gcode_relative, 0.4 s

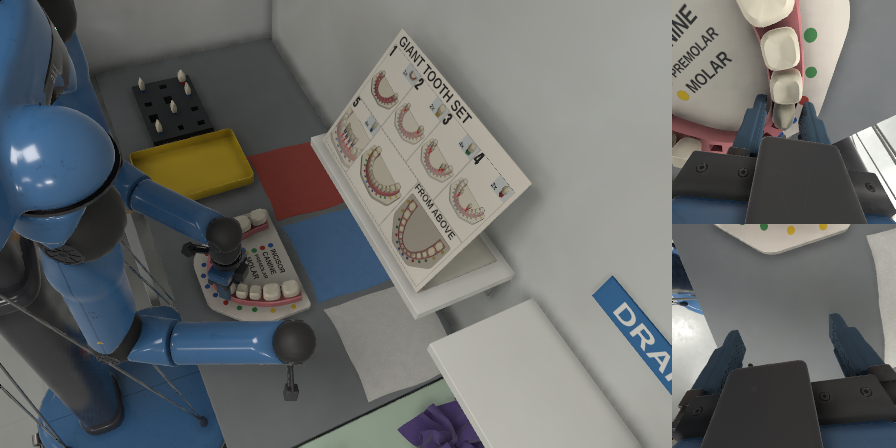R 340 -264 139, 2 36 -93, 100 -5 0, 94. L 293 -44 51, 0 0 -100, -70 -71 0, 38. Base. Camera 163 -695 1252, 30 50 -81, 92 -38 10

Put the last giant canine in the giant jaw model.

T2 G91 G1 X0.8 Y4.1 Z35.1 A0.0 B-0.1 C0.8 S37.5
